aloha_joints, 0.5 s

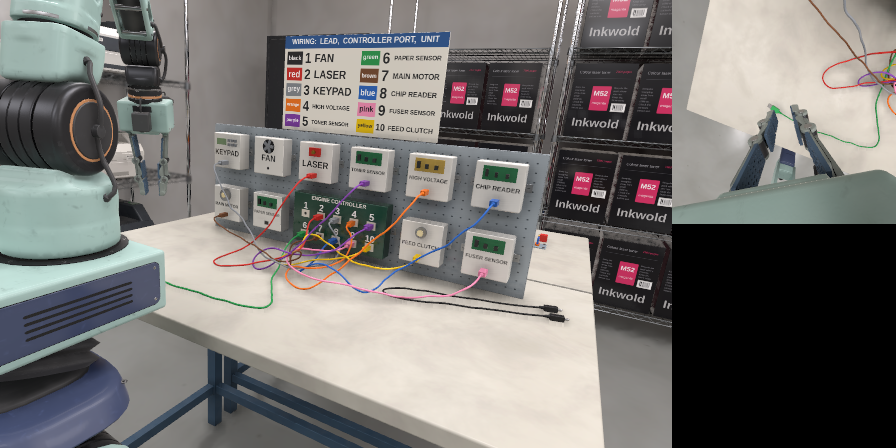R joints -21 10 18 123 -6 38 5, 368 260 193, 14 10 -98, 61 -79 0, 26. Torso joints 417. Base. Camera -257 -544 369, 85 46 -24, 49 -87 7
[-0.368, 0.183, 0.316, 2.139, -0.103, 0.656, 0.093, 0.19, 0.417, 0.000, 0.000, 0.000]

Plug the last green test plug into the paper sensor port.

[-0.263, 0.191, 0.394, 2.307, -0.011, 0.357, -0.214, 0.21, 0.417, 0.000, 0.000, 0.000]
